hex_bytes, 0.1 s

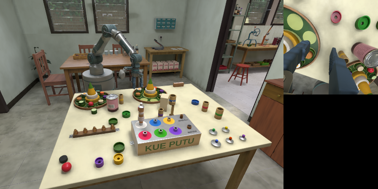R -57 527 1187, -6 100 -4, -87 -8 -49, 59. Base. Camera 694, 1 45 89, 100 -1 0

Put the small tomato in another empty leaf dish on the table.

80080080080080080058A8466707FC
